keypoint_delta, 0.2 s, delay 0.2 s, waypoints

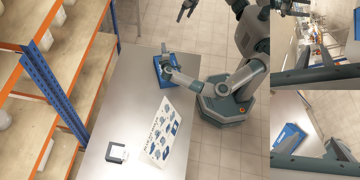R 310 1304 1415, -25 97 -4, 74 22 63, 112. L 135 1278 1113, -4 15 99, 1 99 -15, 34. Base. Camera 1626, -4 86 51, 100 5 0

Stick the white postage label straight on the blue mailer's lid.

R500500500500500500500500500 L500500500500500500500500500 B511530495
